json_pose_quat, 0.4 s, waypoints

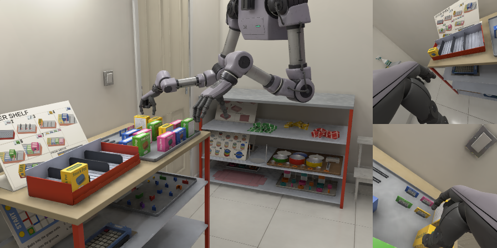R 467 -489 134, 0 0 -100, 68 -74 0, 36, tips 15 11 125, 24 81 126, 5 43 74, -11 40 66, -27 38 60. L 379 279 268, 0 0 -100, -100 0 0, 96, tips 15 12 123, 26 -105 124, 5 -106 125, -16 -106 122, -40 -102 103. Base. Camera 828 1446 558, -28 -93 -25, -96 29 -1
{"right": {"position": [0.467, -0.489, 0.134], "rotation": [0.002, 0.932, 0.362, 0.000], "gripper": 0.036, "thumb": [0.015, 0.011, 0.125], "index": [0.024, 0.081, 0.126], "middle": [0.005, 0.043, 0.074], "ring": [-0.011, 0.040, 0.066], "little": [-0.027, 0.038, 0.060]}, "left": {"position": [0.379, 0.279, 0.268], "rotation": [0.000, 0.707, -0.707, -0.001], "gripper": 0.096, "thumb": [0.015, 0.012, 0.123], "index": [0.026, -0.105, 0.124], "middle": [0.005, -0.106, 0.125], "ring": [-0.016, -0.106, 0.122], "little": [-0.040, -0.102, 0.103]}, "base": [0.000, 0.000, 0.000]}

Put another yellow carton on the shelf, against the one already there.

{"right": {"position": [0.467, -0.488, 0.134], "rotation": [0.002, 0.934, 0.356, -0.002], "index": [0.023, 0.081, 0.126], "ring": [-0.011, 0.040, 0.065]}, "left": {"position": [0.381, 0.280, 0.268], "rotation": [0.000, 0.707, -0.707, 0.000]}, "base": [-0.028, -0.027, -0.045]}
